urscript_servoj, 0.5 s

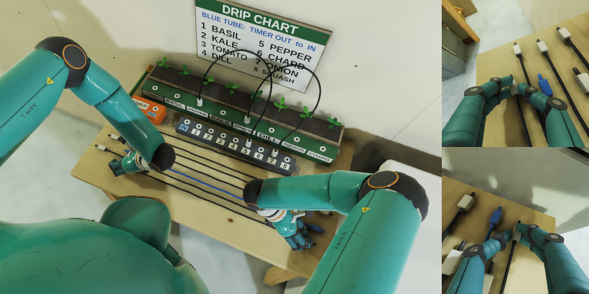R joints 85 40 -121 102 69 -87 -111, 344 -318 740, -1 -70 -71, -92 -27 29, 7, tips 0 -13 145, 12 10 147, -12 13 147. L joints 93 27 -128 99 -100 80 74, 343 267 739, -1 71 -71, 92 -27 -28, 8, tips 0 12 146, 12 -12 146, -12 -14 147. Torso joints 481. Base. Camera 91 -140 1567, 45 15 -88, 38 -92 3
servoj([1.4841, 0.6905, -2.1091, 1.7858, 1.2108, -1.5132, -1.9437]) # right
rq_move(241) # right
set_thumb([0.000, -0.013, 0.145]) # right
set_index([0.012, 0.010, 0.147]) # right
set_middle([-0.012, 0.013, 0.147]) # right
servoj([1.6170, 0.4777, -2.2401, 1.7298, -1.7422, 1.3995, 1.2854]) # left
rq_move(238) # left
set_thumb([0.000, 0.012, 0.146]) # left
set_index([0.012, -0.012, 0.146]) # left
set_middle([-0.012, -0.014, 0.147]) # left
set_torso([0.481])
set_base([0.000, 0.000, 0.0000])

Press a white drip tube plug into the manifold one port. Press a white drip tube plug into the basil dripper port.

servoj([1.4951, 0.6985, -2.1058, 1.8028, 1.2164, -1.5199, -1.9406]) # right
rq_move(255) # right
set_thumb([0.000, 0.014, 0.130]) # right
set_index([0.012, -0.013, 0.135]) # right
set_middle([-0.012, -0.010, 0.136]) # right
servoj([1.6302, 0.4809, -2.2367, 1.7504, -1.7399, 1.4070, 1.2953]) # left
rq_move(246) # left
set_thumb([0.000, 0.011, 0.145]) # left
set_index([0.012, -0.005, 0.146]) # left
set_middle([-0.012, -0.012, 0.145]) # left
